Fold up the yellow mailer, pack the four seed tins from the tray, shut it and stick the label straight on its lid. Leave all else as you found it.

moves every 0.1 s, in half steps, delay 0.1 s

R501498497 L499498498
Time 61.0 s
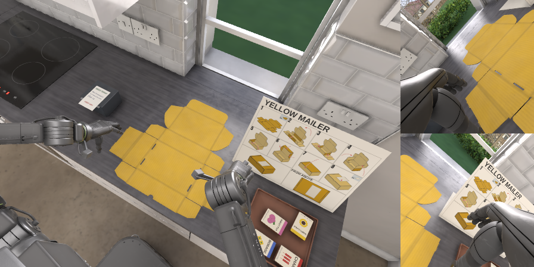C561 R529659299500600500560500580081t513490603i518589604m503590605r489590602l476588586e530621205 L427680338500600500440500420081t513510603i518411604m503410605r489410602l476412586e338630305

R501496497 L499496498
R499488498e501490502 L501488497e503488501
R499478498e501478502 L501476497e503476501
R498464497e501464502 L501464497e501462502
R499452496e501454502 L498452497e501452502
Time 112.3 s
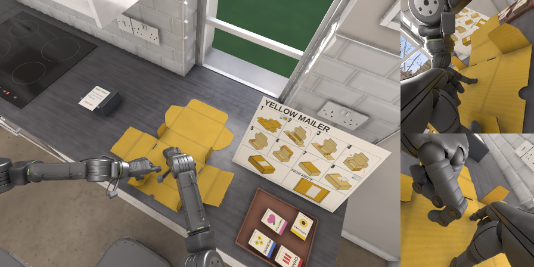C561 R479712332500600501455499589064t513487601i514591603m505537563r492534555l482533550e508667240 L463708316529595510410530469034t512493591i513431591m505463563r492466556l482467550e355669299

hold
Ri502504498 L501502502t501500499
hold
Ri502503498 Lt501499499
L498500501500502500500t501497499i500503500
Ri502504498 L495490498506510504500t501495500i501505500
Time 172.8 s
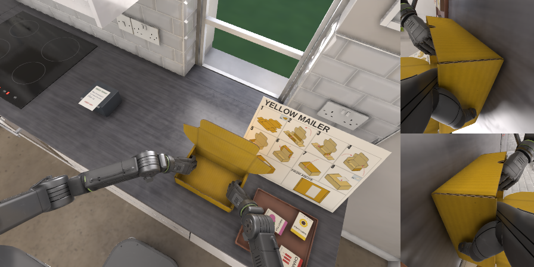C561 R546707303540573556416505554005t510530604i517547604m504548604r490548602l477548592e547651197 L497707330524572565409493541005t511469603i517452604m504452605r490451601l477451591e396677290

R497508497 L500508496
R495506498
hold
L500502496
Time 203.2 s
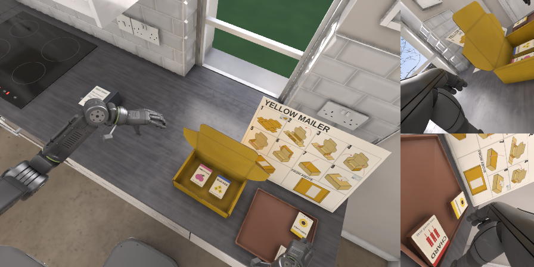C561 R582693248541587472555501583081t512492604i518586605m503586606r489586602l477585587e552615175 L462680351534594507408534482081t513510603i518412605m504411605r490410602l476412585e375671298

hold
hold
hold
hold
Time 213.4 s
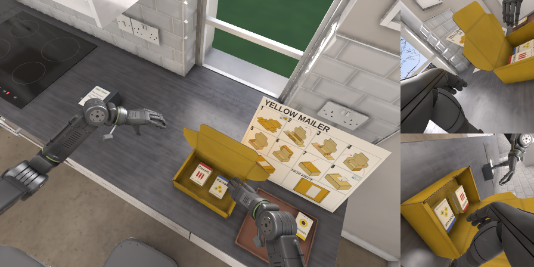C561 R548686292527587543415500553080t513493604i517585606m503586605r490586602l476584588e552636188 L462680351534594507408534482081t513510603i518412605m504411605r490410602l476412585e374671298

R614496433
R619496439498504499500
R624494450498506499500
R626496461498506499500
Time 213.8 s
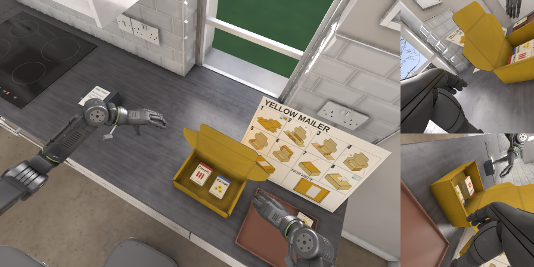C561 R568685281527587541416500555080t513493604i517585606m503586605r490586602l476584588e552632184 L462680351534594507408534482081t513510603i518412605m504411605r490410602l476412585e375671298

R629496470500508500500
R629500476500508500500
R616520481498508499500
R589552486
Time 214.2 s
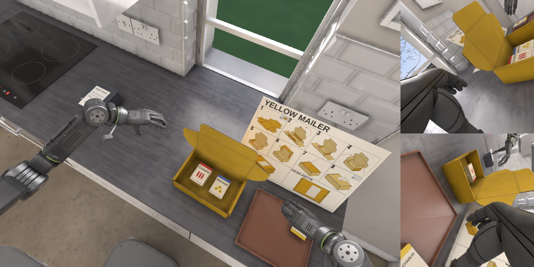C561 R591685275529587541419500558080t513493604i517585606m503586605r490586602l476584588e552637191 L462680351534594507408534482081t513510603i518412605m504411605r490410602l476412585e375671298

R558562493
R527546497
R506522499500502497500
hold
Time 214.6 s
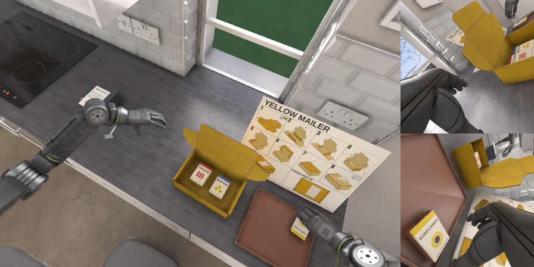C561 R601693274529587540419500559080t513493604i517585606m503586605r490586602l476584588e551642200 L462680351534594507408534482081t513510603i518412605m504411605r490410602l476412585e374671298

hold
hold
R497498500
hold
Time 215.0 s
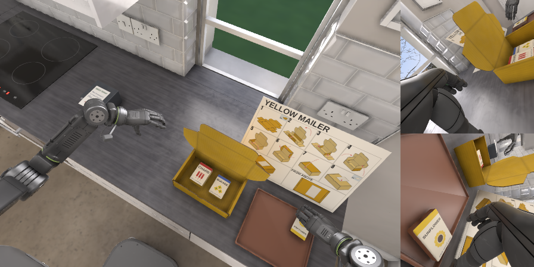C561 R601694274530587540420501560080t513493604i517585606m503586605r490586602l476584588e551642199 L462680351534594507408534482081t513510603i518412605m504411605r490410602l476412585e374671298

hold
hold
R494532498t500504500i500499500m500496500r500497500l500496502
R493564500t500510500i500493500m500491500r500491500l500492504
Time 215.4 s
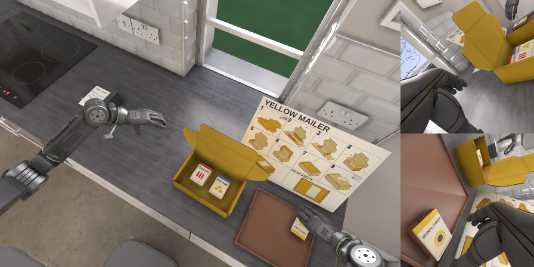C561 R601694274530587540420501560080t513493604i517585606m503585605r490586602l476584588e551642200 L462680351534594507408534482081t513510603i518412605m504411605r490410602l476412585e374671298

R492578501t500512500i500490500m500488500r500489500l500489503
R494568501t500511500i500490499m500488500r500489500l500489502
R496546499t500505500i500491499m500494500r500490500
R497528498t500506500i500497500m500495500r500495500
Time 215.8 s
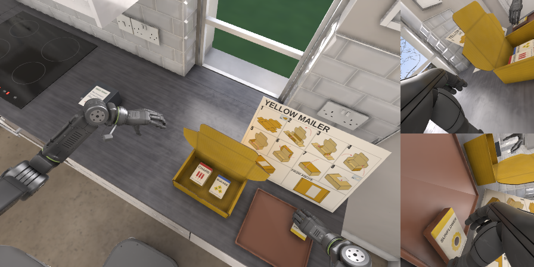C561 R601706274530587540420500560054t513506605i517573605m503572605r490573602l477571592e549647205 L462680351534594507408534482081t513510603i518412605m504411605r490410602l476412585e374671298

Rt500502500m500499500r500495500l500498500
Rt501515499i500494500m500496499
Rt503527496i500487499m500492499
R497500500t504535492i500482498m500490498
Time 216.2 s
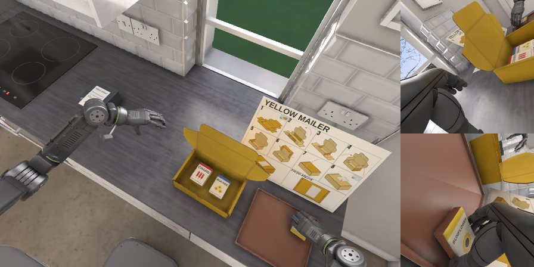C561 R601709274530587540420501560051t512508604i517571605m503572605r490567602l477568592e549648207 L462680351534594507408534482081t513510603i518412605m504411605r490410602l476412585e374671298

Rm500489498r500495499
R497498500t503534492i500481498m501488498l500498500
R497488500t503532492
R497470500t503530493i500483498
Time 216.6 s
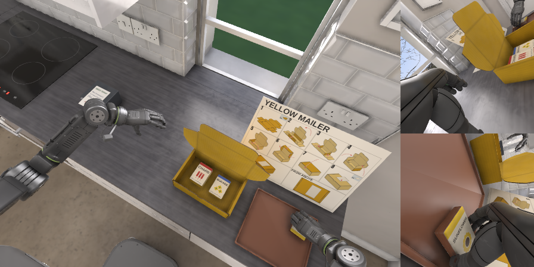C561 R601708274530587540420501560050t513509605i518571605m503571605r490567602l477567592e549648207 L462680351534594507408534482081t513510603i518412605m504411605r490410602l476412585e375671298

R496434499t502527495i499485499m500490499r500496499e516472465
R494400498t500524496i499487499m500491499e521456451
R474382501t500521497i500488499m500492499e521448438
R450386503502498501500t499519497i500489499r500497500e515446432
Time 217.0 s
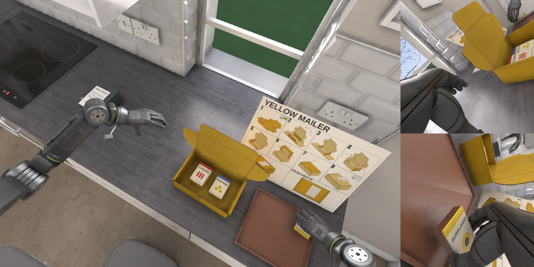C561 R600695275531587539420501560051t514508605i517572606m503571605r489567602l477566592e551642199 L462680351534594507408534482081t513510603i518412605m504411605r490410602l476412585e374671298

R415418507502494501500m500493499
R389452513502492501500
R371480517500492503500t500523497i500488499m501492499
R365492522500492503500t500525496i500487499m501491499
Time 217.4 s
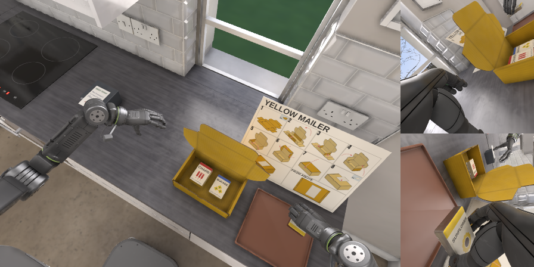C561 R584685277530587540418501558051t513508604i517571605m503571605r489567602l477566592e552634186 L462680351534594507408534482081t513510603i518412605m504411605r490410602l476412585e374671298

R366498530500492503500t500526496i500486499r501496499
R369500540t500526495
R374502553502494501500m500490498r500498500
R377502563r500500501
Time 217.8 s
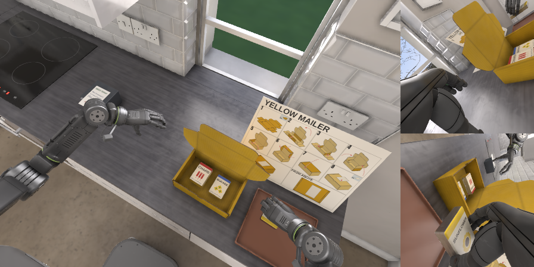C561 R563685283528587541416501555050t512509604i518572605m504572606r490563601l477566592e552633184 L462680351534594507408534482081t513510603i518412605m504411605r490410602l476412585e375671298

R382500569502494501500e498542550
R384500573r500502500
R385500575502496501500
R388502574t502524496
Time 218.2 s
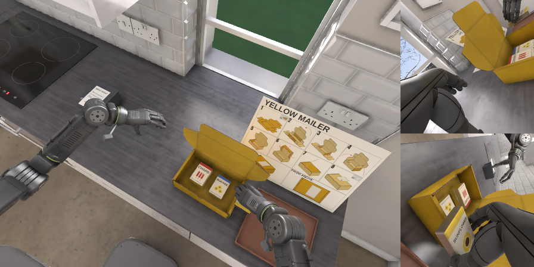C561 R543686295526587542415500553050t512509604i518572606m504572605r490564602l477566592e551640193 L462680351534594507408534482081t513510603i518412605m504411605r490410602l476412585e375671298

R399518567500496500500r500499500
R411534556
R441532536t502523496i499487498r500498500
R468518516
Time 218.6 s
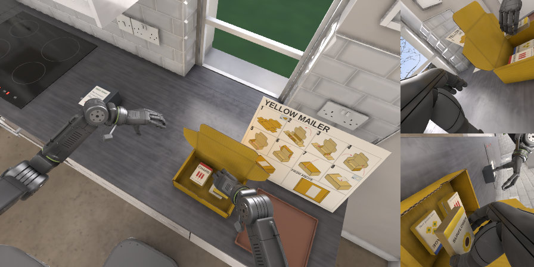C561 R528690306526587542414501551050t513509604i518572605m504572605r490563602l477566592e548649204 L462680351534594507408534482081t513510603i518412605m504411605r490410602l476412585e374671298

Rt501522497i499487499m500491499r500501500
Rr500502500
Rt500521497i500488499
Rt500520497r499500500
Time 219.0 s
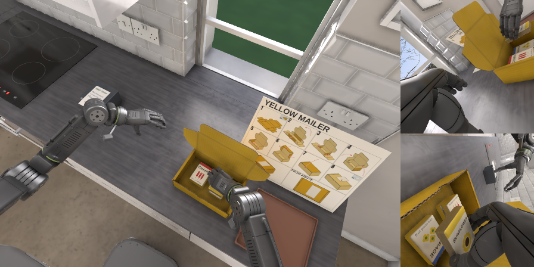C561 R527691306526587542414500551051t513509605i517572605m503572605r490564602l477566592e547650205 L462680351534594507408534482081t513510603i518412605m504411605r490410602l476412585e374671298

Rt500521497r500499500
R498498499t501523496i500487499r500498500
hold
Ri500486499m500490498r500501500
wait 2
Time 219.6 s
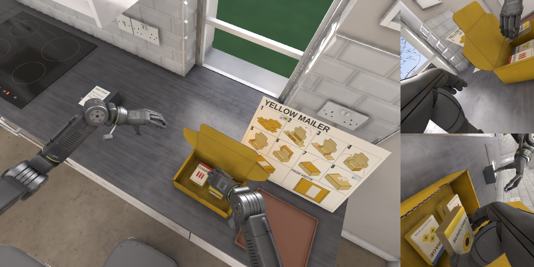C561 R527691306525587542414500551051t513509605i518572605m503572605r489563602l477566592e547650205 L462680351534594507408534482081t513510603i518412605m504411605r490410602l476412585e374671298

hold
Rt501524496r500499500
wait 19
R498524499503500500500 L526504509498504506500
R500548497 L556510519499508512500
R500564497 L582514520498512513500
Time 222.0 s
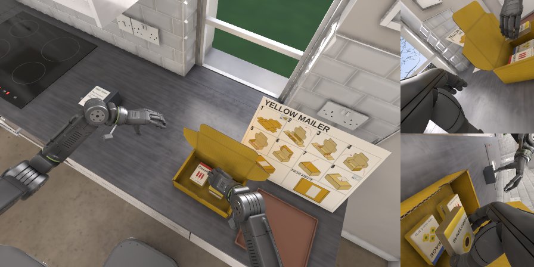C561 R527693306526587543414500551050t513509605i518572605m503572605r489563602l477566592e547651205 L464681352532594506407533483081t513510603i518412605m504411605r490410602l476412585e379669300

R501564498 L589516514499512514500
R500550497 L586516498499512512500
R498534496501500498500 L575516483500510507500
R498522496 L555512469500508503500
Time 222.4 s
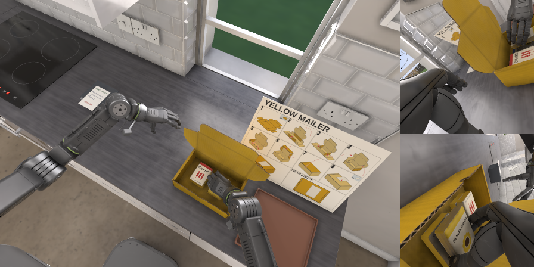C561 R528703307525587543414500551050t513509605i518572605m503572605r489563602l477566592e545655204 L479684354525597502404525489081t513510603i518412605m504411605r490410602l476412585e392665305

R497516498 L532508459
R496512499 L504504451501504498500
L484502444501502496500e474534471
L480500433500498493500
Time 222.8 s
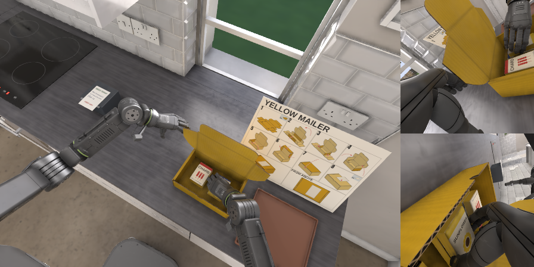C561 R527705306526586544414500551050t512508604i518571605m503571605r489563602l477566592e544655204 L484685347525597502403525492081t513510603i517413605m504411605r490410602l476412585e393668302

R498506499 L490500426500492490500i501497499
L509496417501480488500
L527494416503470490500i502496499
L547488423503462490500e518536446
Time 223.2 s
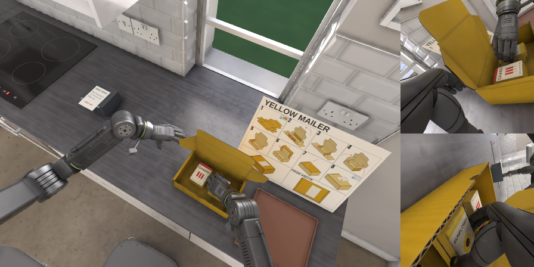C561 R527705306526586544414500551051t512508604i517571605m503571605r489563602l477566592e544656204 L483686335530595504406530486081t513510603i516413605m504411605r490410602l476412585e389676293

L565486436502456491500e537522463
L575486459502454494500i504494498e550506482
L578490478501454496500i504494498e564494495
L573492499501454498500e569486501
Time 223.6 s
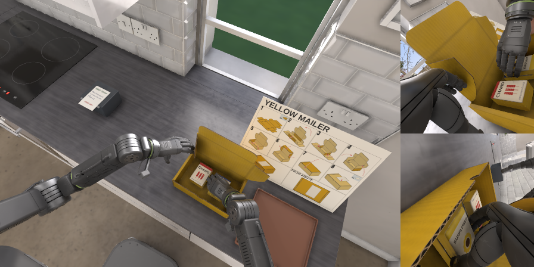C561 R527705306526586544414500551050t511508604i517571605m503571605r489563602l477566592e544656205 L493684326531594513414534462081t513510603i517412605m504411605r490410602l476412585e396678288

Rt504524496i499488499m501491499r501501500 L564496515501454498500i503495498e569482504
L549496521501456498500e560478507
L535498523501462498500i501497499e547478510
L520498517500470500500i500497499m500499500e532484507
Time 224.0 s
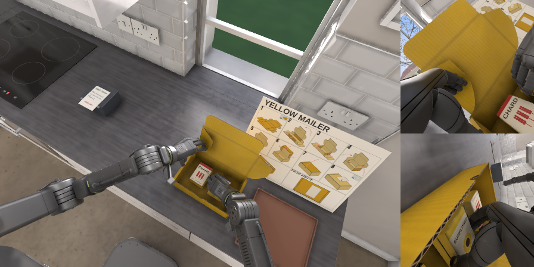C561 R527705306526586544414500551051t512508604i517571605m503572605r489564601l477566592e544656205 L503684328527594521427534441081t513510603i520410604m504411605r490411602l476412585e406675289

Ri500487499r500499500 L509496512500480500500i499498499
Li498499499r499498500
L499498504m499499500r499497500
Li498499499r499497499
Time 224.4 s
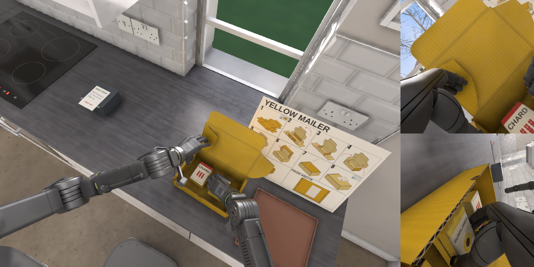C561 R527705306526586544414500551050t512509604i517572605m503572605r489564601l477566592e544656205 L506683330525594524434534433081t513510603i519410603m504412606r490411603l476412585e409674289

Li498500500m499498500
Li498501500
Li499502500m500498499r499496499
Li500502501m500497499
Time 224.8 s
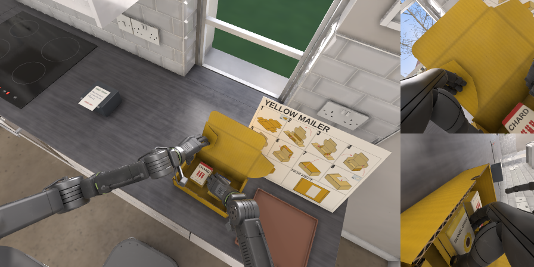C561 R527705306526586544414500551050t512509604i517572605m503572605r489564601l477566592e544656205 L506683330525594524434534433081t513510603i517410603m503412606r490411602l476412585e409674289

hold
L499502502500500500500
hold
Rt504522497
Li500499500m499497500
hold
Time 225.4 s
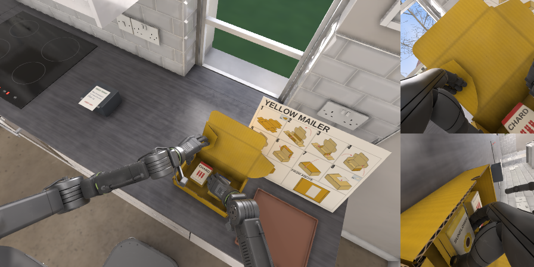C561 R527705307526586544414500551051t512508604i517572605m503572605r489564601l477566592e544656205 L506683330525594524434535433081t513510603i517411604m503411605r489410602l476412585e409674289

L494500495
L474498471500506500500
L452498444500514500500m500497499r500498499
Rt504523497 L428494429500520500500e419522502
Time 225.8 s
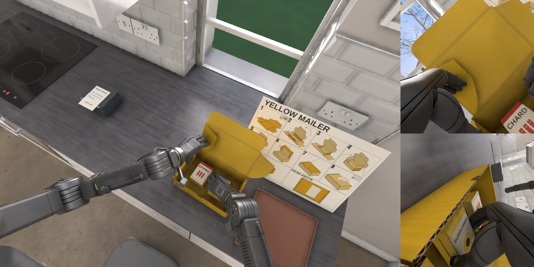C561 R527705307526586544414500551051t512508604i517572605m503572605r489563601l477566592e544656205 L504683328525594524433535434081t513510603i517411604m503410605r489408602l476412585e405676288

L413488426500524500500m500499500r501502500e398512517
Rt504524496r500500501 L409478425504526495500i501500500m500502500e391506517
Rt504525496i500486499 L416470428507526490500r500502501e396504506
L440476446506520492500m500502500
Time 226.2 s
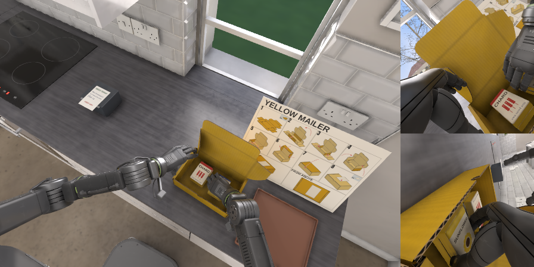C561 R527705307526586544414500551051t512508604i517572605m503572605r489563602l477566592e544656205 L490680316530593522426537444081t513511603i518411604m503409605r490409602l476412585e388678290

Rt504526496 L468486469
Rm501490498r501501500
hold
hold
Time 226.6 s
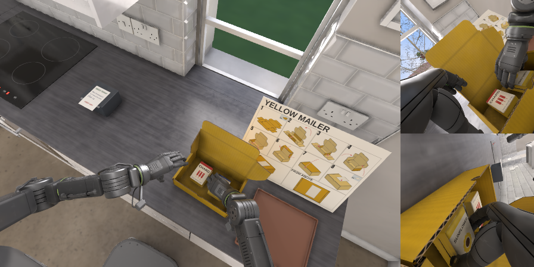C561 R527705307526586544414500551050t512509604i517572605m503572605r489564602l477566592e544656205 L485678311534591522424541450081t513510603i518411604m503410605r489410602l476412585e383678289

hold
Rr500499500
Rt503521497i500488499m500491499 Lt500493501i500505501m500503500r500502500l500502501
R497504498t501508500i500495500m500497500r500499500 Lt500487501i500511501m500509500r500508500l501506503
R497502498t500499500i500501500m500501500r500501500 Lt500484501i500514500m500513500r500511500l501509504
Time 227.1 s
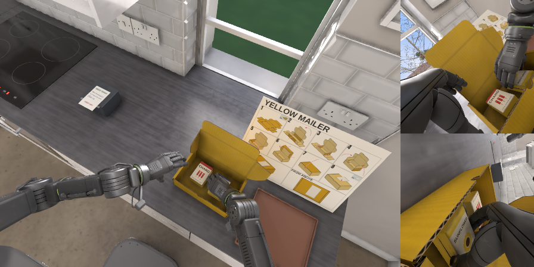C561 R527705307526586544414500551051t512509604i517572605m503572605r489564602l477566592e544656205 L485678311534591522424541450081t513507604i518414605m503412605r489411602l476413586e383678290

R498496499t500499500r500502500l500502500 Lt500491500i500512500m500513500r500511500
R500488497t500499500i500502500m500502500r500503500l500503500 Lt500493500i500505500m500511500r500511500l500505503
R500458497t500498500i500502500m500502500r500504500l500503500 Li500504500m500505500r500504500l500507502
R500424497t501495500i500505500m500505500r500507500l500506500 L498500499t500495500m500500501r500505500
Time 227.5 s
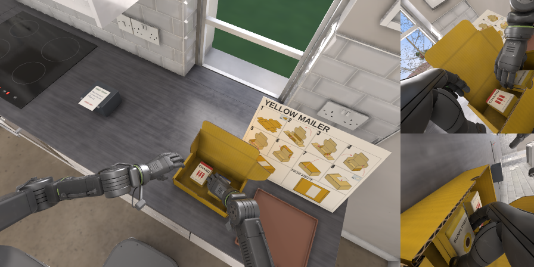C561 R528704306526586543414500551055t512506605i517574605m503574605r489566602l477569592e545655204 L485678311534591522424540450054t513493604i518427605m503427605r489426602l477421590e383678290

R509402487498504506500t501489500i500510500m500510500r501514500l500514497 L514504501500512503500t500499500m500501500
R528400476496508512500t501486499i500511500m500514500r501520501l500516495 L535508503498528506500m500502500
R552424456492516521500t500488499l500512494 L551512505497540510500
R574450443487522528500i501505499r500508500 L558512505497544510500
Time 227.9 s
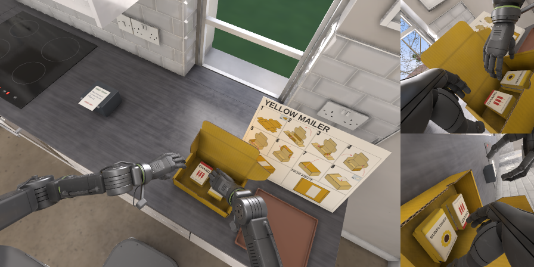C561 R530689304524588541416497554080t513494604i517586605m503586606r490584603l476584588e549647201 L489679311534592519418538457050t513491604i518430605m503429605r489429602l477427591e386675294

R586472434486526532500r500504499 L560512507497544510500
R589482429485528534500t500499500 L561512505497546510500
R591488428485528534500r500502500 L560516507497546510500
R591490428484528535500 L560522507496546509500
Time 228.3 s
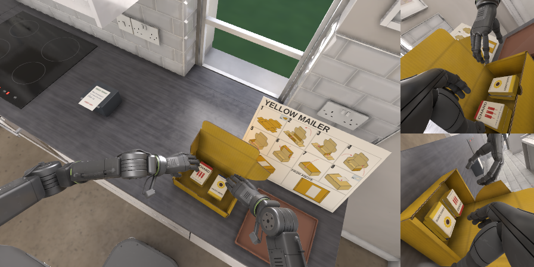C561 R545684293512594531426487566081t512489603i518589604m503589605r490589602l477585587e551639191 L499682312530595509407532479050t513492604i518430605m503429605r489429602l477427591e393667302

R592492429484528535500 L560538509497542508500
R593492434485528534500 L559556511498538506500
R596492461487530531500 L550570510499530504500
R594492497493534527500e502514531 L537574507499522502500
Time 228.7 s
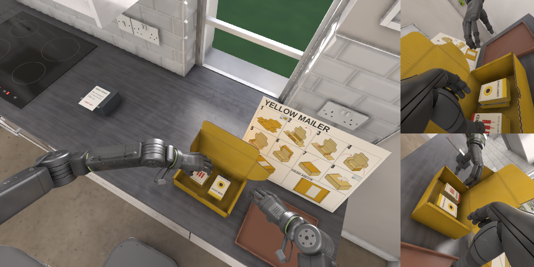C561 R560683281496597522442480579081t512489603i518589604m503589605r490590602l477585587e552635186 L510689313526596500404526502050t513492604i518430605m503429605r489429602l477427591e404662305

R586494546499534519500e500532564 L521566505
R568498583503532510500 L508552503500506500500
R528506603 L502532501
R486512604
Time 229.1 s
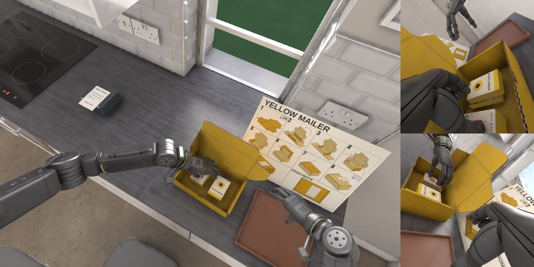C561 R575683288489597523460475588081t512489603i518589604m503589605r490590602l477585587e552641198 L514699314526597497404526509050t513491604i518430605m503429605r489429602l477427591e408662304

R454516576500500497500 L498514499
R445514541500496497500 Lt499502501
R448508496501496498500 Lt499503501
R453506466504498501500 Lt498503501
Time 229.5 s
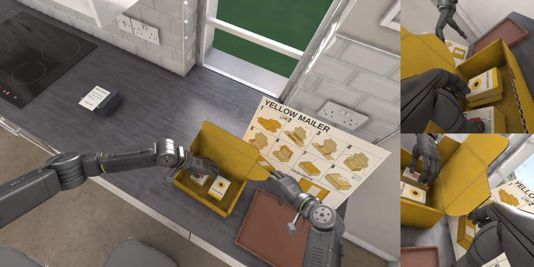C561 R568685299490597523461475589081t512489603i518589604m503589605r490590602l477585587e551644204 L514699314525597498404525510049t514490604i518430605m503429605r489429602l477427591e408662304

R449502455506502502500 Lt498503501
R439500458509508504500
R424496469509518504500
R413494483510530503500i501501500
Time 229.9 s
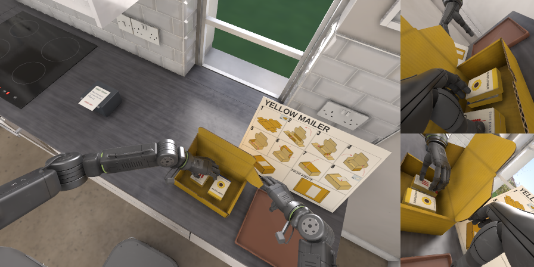C561 R560686293490596527463471589081t512489603i517589604m503589605r490590602l477585587e551641191 L514699314524597498404525510049t513491605i518430605m503429605r489429602l477427591e408662304

R409490505508538503500
R411488524508540503500 Lt498503500
R420486545508540503500i503503499
R435488561508542503500i504504499
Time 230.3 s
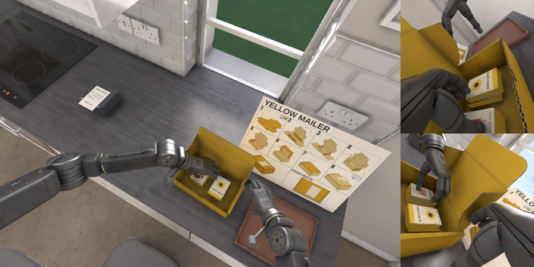C561 R546685293495595532484468593081t512489603i516586605m503589605r490590602l477585587e551637186 L514699314524597498403524510049t513491605i518430605m503429605r489429602l477427591e409661304

R459490569506546502500i504505498
R482494569503548500500i503505498e466592557 Lt499504500
R499494559503548500500e466580557
R507496548501542498500i500503499
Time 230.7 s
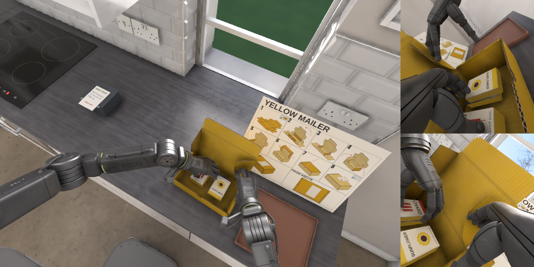C561 R539684303502594534508466594081t512489603i519588605m503588606r490589603l477586587e546651194 L514699314524597498404524510049t513491604i518430605m503429605r489429602l477427591e409661304

R509496534501534498500i498502499m501503499
R508498523501524498500 Lt498505500
Rr499503499
Rr499504498 Lt498506501
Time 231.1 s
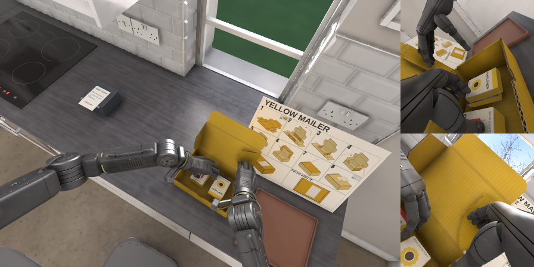C561 R540683309509594534525465590081t512489603i518589604m504588605r490587603l477586587e543657199 L514699314524597498404525510049t513491604i518430605m503429605r489429602l477427591e409662304

Rm499503500r499505498
R503500502498502499500m499504500
Rr499505499
R502500504 Lt499507500
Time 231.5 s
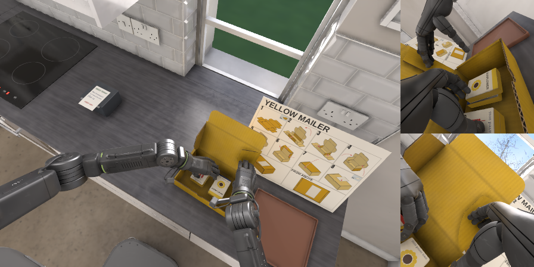C561 R540683309510594534527465590081t512489603i518590604m504589605r490589602l477586587e543658199 L514699314525597498404525510049t512491605i518430605m503429605r489429602l477427591e409662304

Ri500499500m498504499
Rr499504499
hold
Lt499508499
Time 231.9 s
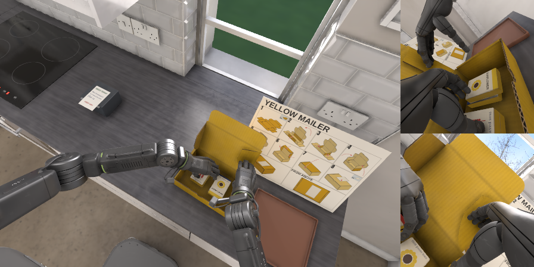C561 R540683309510594533527465590081t512489603i518589604m503590605r489590602l477586587e543658200 L514699314525597498404525510049t512491605i518430605m503429605r489429602l477427591e409662304

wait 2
Rm500502500
R502500501
R489498474500496500500
R474498441500488500500 Lt499508499
